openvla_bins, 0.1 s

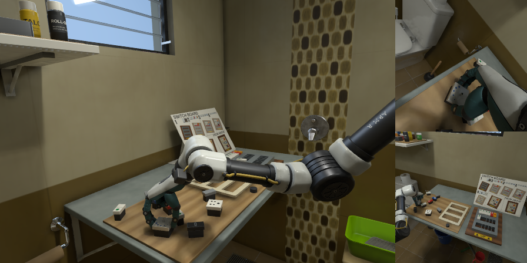R -94 246 631, 4 98 18, -97 0 24, 41, tips 15 18 124, 24 73 125, 6 74 125, -9 40 58, -21 39 53. Base. Camera 393, -4 -98 -18

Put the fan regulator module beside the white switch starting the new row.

128 119 126 128 128 128 69 128 128 128 128 128 128 128 128 128 128 128 128 128 129 127 128 128 128
